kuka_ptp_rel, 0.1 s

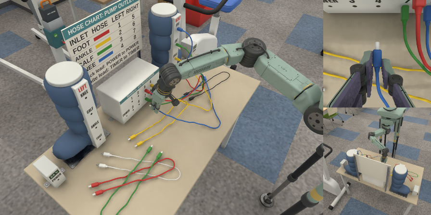R joints 23 99 -94 85 85 -79 64, 835 195 100, 28 0 -96, -1 -100 0, 13. Torso joints 618. Base. Camera 411 758 913, 37 -54 -76, -81 -59 2

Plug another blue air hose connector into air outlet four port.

PTP_REL {A1 -1.37, A2 -1.16, A3 -0.49, A4 -3.52, A5 -0.45, A6 0.75, A7 -2.03}
GRIP(6.3)
